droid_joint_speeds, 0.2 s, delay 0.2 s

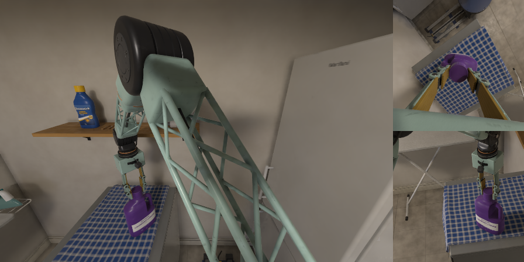R joints -42 39 92 -1 49 -5, 652 548 280, 1 0 -100, -73 68 -1, 57. Torso joints 229. Camera 72 209 850, 94 0 -34, 0 -100 0

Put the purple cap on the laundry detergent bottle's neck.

[-0.01, 0.01, -0.02, -0.03, 0.04, 1.50, 0.73, 0.000]
